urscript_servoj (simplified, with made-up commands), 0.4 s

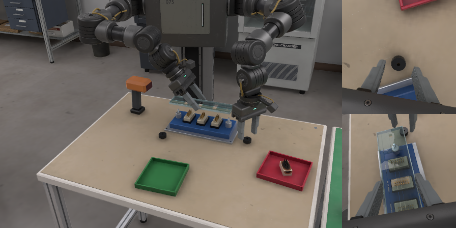R joints 91 10 -94 92 -46 -3 -85, 549 108 108, 14 63 -77, 97 -23 0, 56. L joints 101 24 -118 71 -70 17 -2, 627 282 43, 0 0 -100, 66 -75 0, 48. Torso joints 620. Camera 1684 246 744, -84 -18 -51, -18 98 -5
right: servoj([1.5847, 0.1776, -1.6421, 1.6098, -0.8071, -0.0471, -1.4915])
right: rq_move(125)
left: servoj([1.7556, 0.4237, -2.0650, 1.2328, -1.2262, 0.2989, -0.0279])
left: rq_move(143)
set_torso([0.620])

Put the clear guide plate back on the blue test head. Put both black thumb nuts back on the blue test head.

right: servoj([1.5328, 0.1587, -1.6693, 1.5751, -0.7675, -0.0779, -1.5354])
right: rq_move(148)
left: servoj([1.7528, 0.4265, -2.0587, 1.2363, -1.2290, 0.2914, -0.0289])
